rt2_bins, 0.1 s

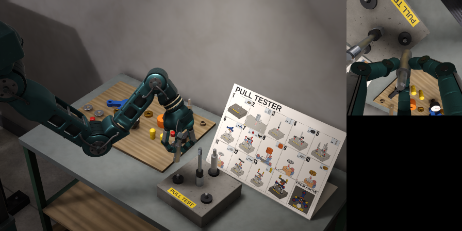R 427 -314 194, 0 0 -100, -18 98 0, 15, tips 0 -16 151, 14 8 151, -13 8 152. Base. Camera -565 -1063 1271, 63 49 -61, 61 -79 -1

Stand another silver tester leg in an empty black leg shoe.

0 127 128 128 128 128 126 253 128 128 128 128 128 128 128 128 128 128 128 128
